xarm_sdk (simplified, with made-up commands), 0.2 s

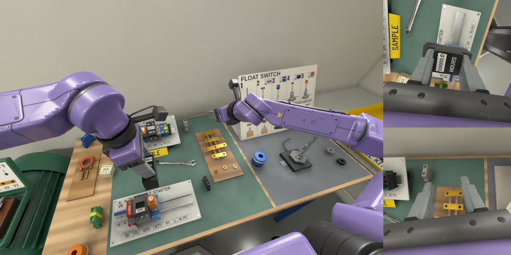R 554 -247 179, 75 16 -64, 20 -98 0, 46. L 357 31 235, 1 -20 -98, -100 0 -1, 44. Base. Camera 127 -23 585, 67 -19 -72, -27 -96 0
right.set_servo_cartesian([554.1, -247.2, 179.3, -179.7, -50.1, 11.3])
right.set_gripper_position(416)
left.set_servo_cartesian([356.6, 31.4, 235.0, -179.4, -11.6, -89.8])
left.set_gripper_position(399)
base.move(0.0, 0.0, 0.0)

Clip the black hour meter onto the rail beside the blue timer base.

right.set_servo_cartesian([554.5, -246.9, 179.0, -179.7, -50.1, 11.3])
left.set_servo_cartesian([327.9, 12.0, 175.3, -179.9, -12.4, -90.0])
left.set_gripper_position(309)
